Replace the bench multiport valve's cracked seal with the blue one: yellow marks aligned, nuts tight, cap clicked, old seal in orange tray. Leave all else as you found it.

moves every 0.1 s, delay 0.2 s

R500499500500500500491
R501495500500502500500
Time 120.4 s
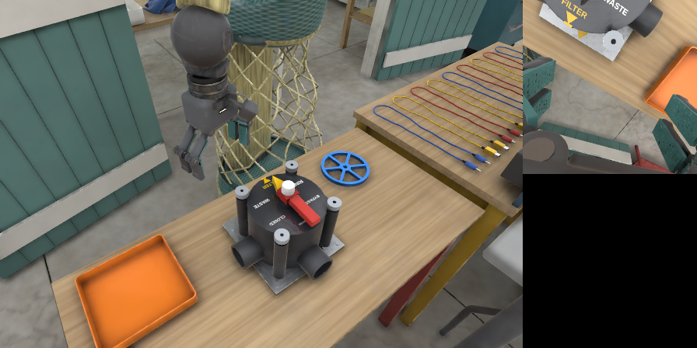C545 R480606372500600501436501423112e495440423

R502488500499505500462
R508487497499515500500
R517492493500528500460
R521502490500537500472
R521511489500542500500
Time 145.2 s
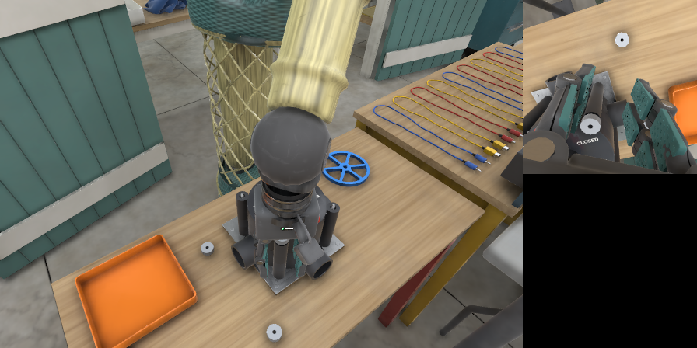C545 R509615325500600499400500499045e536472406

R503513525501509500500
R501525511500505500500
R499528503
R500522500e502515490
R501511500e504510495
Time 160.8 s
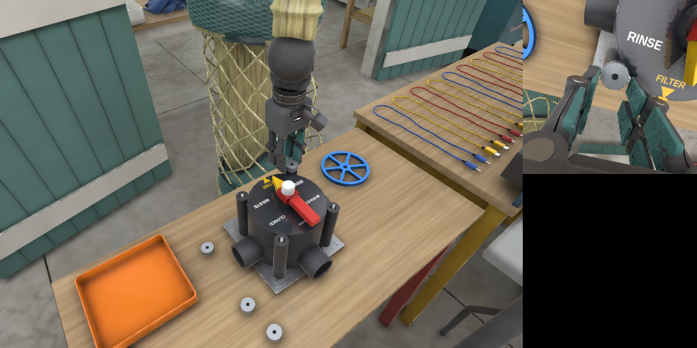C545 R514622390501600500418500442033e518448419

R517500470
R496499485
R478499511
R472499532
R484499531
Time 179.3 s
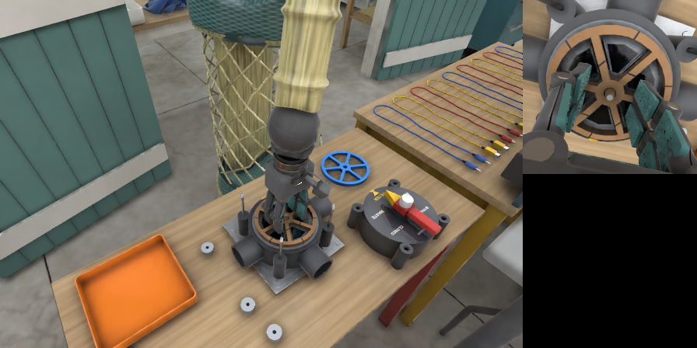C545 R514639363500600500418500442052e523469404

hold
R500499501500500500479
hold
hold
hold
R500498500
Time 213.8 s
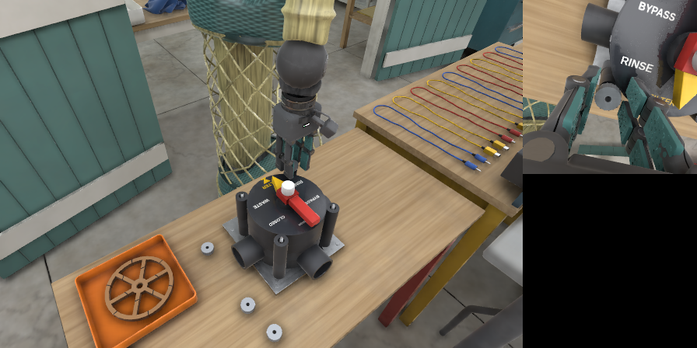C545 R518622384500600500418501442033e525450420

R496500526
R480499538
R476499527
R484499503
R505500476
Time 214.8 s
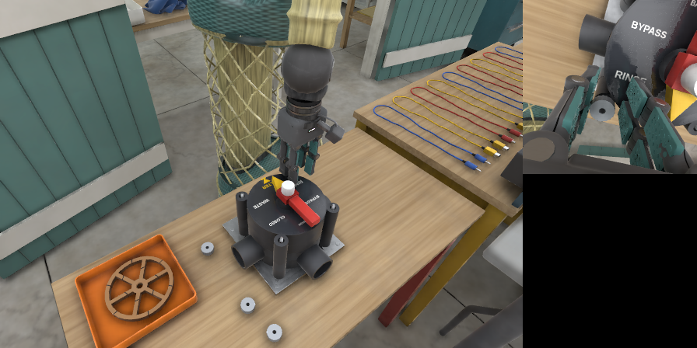C545 R521622381500600501418501442033e526450420

R477499526
R484499502
R504499476
R520500463
R524500476e532509504
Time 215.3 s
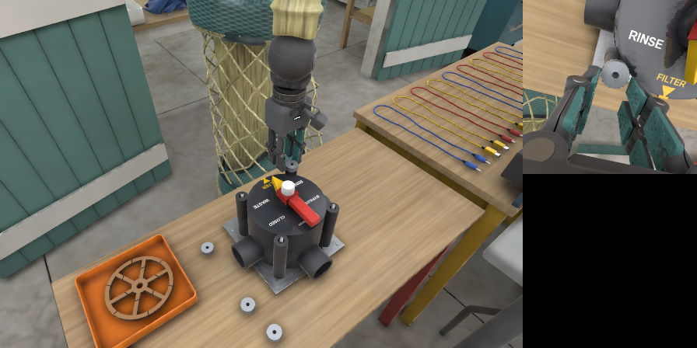C545 R514622390500600499419500442033e518448419

R516500500
R496500525
R480499538
R477499526
R484499502
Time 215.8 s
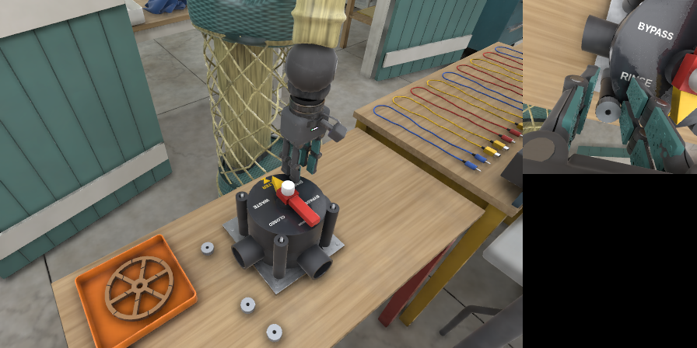C545 R520623384500600499419499442035e526450420

R505499476
R521500463
R524500476
R517500498
R496501524
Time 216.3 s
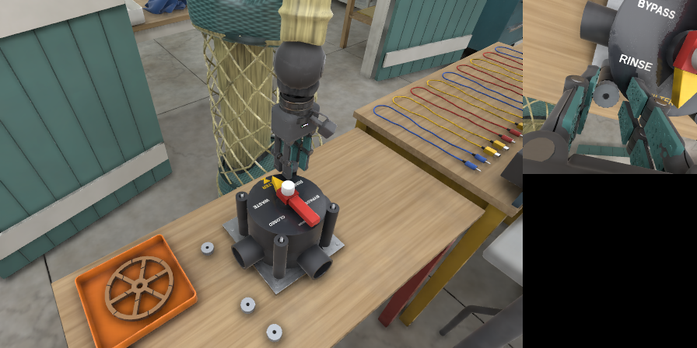C545 R518622383500600501419501442035e524450419

R479500538
R476499528
R482499506
R503499477e512507498
R521501463e533512501
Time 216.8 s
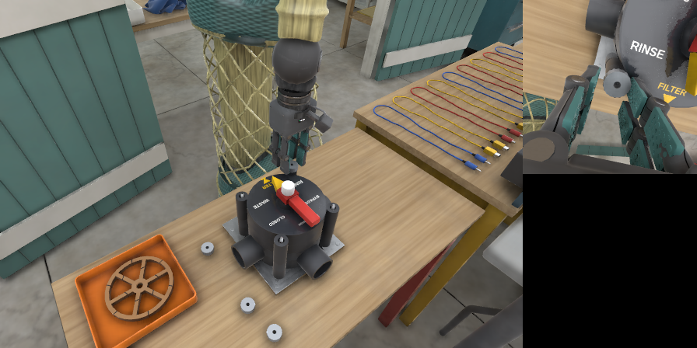C545 R515623390500600499419499442033e519448419

R526500472
R520500493
R500500512
R485499517
R487499514500500499484
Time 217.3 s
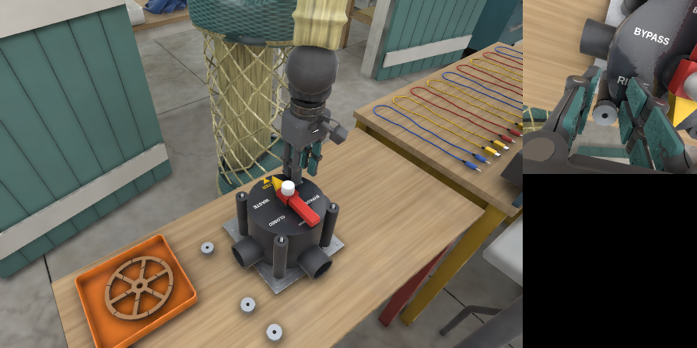C545 R522623381500600500419500442033e528451420

R495500504500500500500
hold
hold
R501501500500513500500
R501500500500535500500
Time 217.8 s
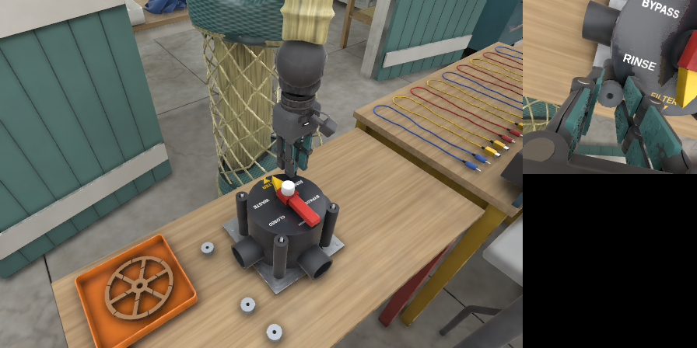C545 R518622386500600500419500442025e523449420

R501500500500538500490
R501500500500522500500
hold
hold
hold
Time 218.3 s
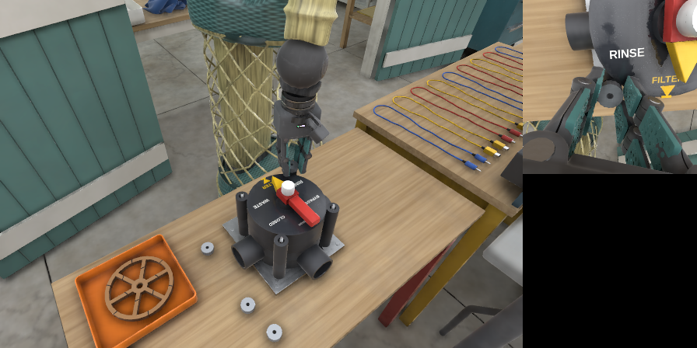C545 R518622386500600500403500477025e529450421

hold
R501500500499502500520
hold
R501500500500501500500
R500500501
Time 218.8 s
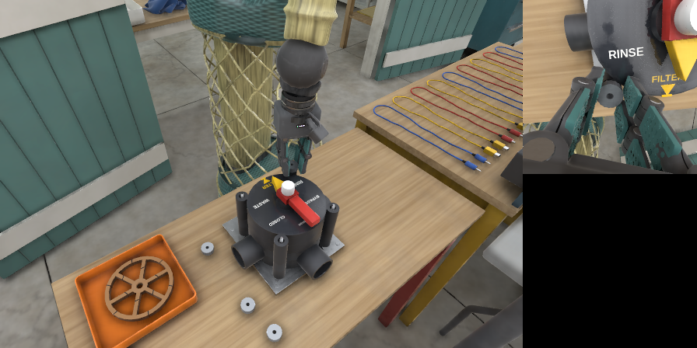C545 R518623386500600500402500478028e529450421

R500495501
R500485501
R499473499e509483522
R499463497500498500500e512479530
R496462488500496500500e510482527
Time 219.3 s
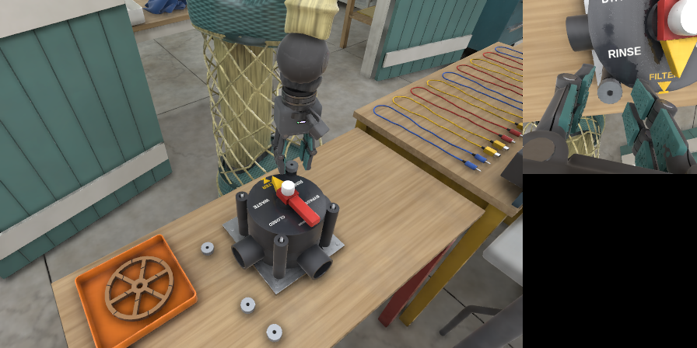C545 R518619385500600500402500479045e530448423

R491468475500494500500e505490515
R486479462500492500500e498500499
R483490453500490500500
R481499451500490500500
R481506452500489501500
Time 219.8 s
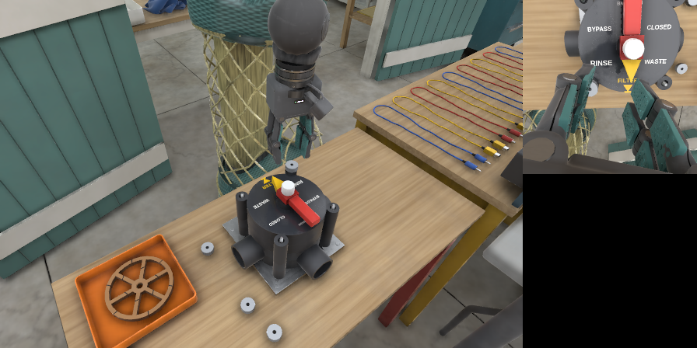C545 R514603375500600500404500471045e532441433

R482512453500488501500
R484517454499488500500e482526467
R484522456499488500500
R484526458499488500500
R486531461499488500500
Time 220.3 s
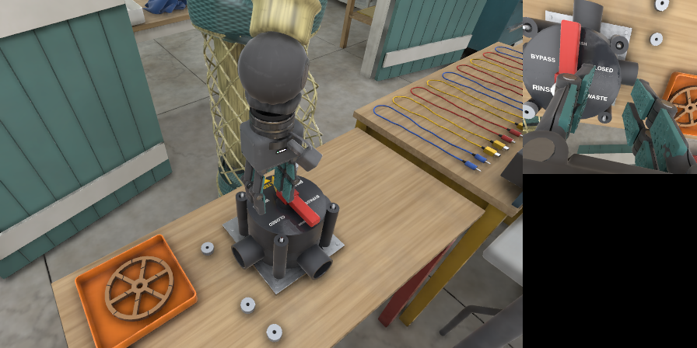C545 R504608347500600501414500449045e524452417

R487535465499488500500
R489540470499489500500
R491544474499490500500e485541472
R493547480499490500500e487542474
R496547487499491500500e488539478
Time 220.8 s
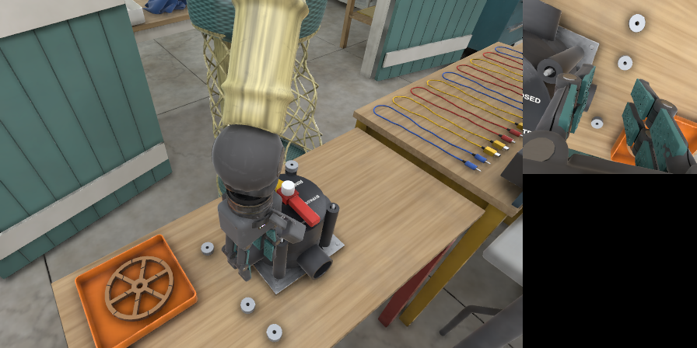C545 R497625329500600501425501433045e513471400

R498541493499493499500e490533483
R500531497499496499500e493524489
R501518500499498500500
R501507502499499500500
hold
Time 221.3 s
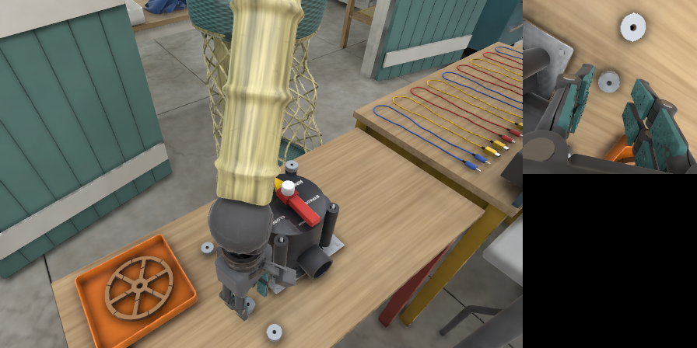C545 R494648321500600501436501423045e508491389

hold
hold
hold
R500506500
R500510500
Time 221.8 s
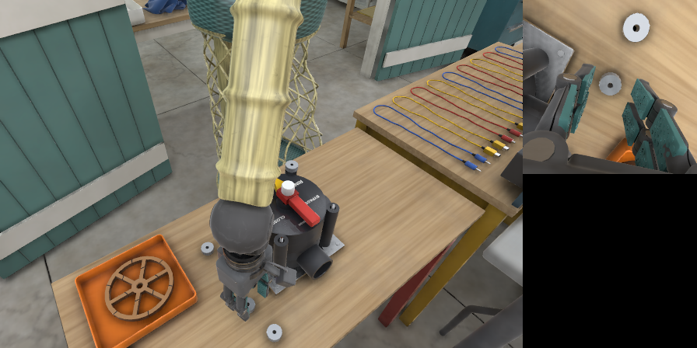C545 R494649322500600500436500423045e508492388

R500512501
R500511501
R500510501
R500509500
hold
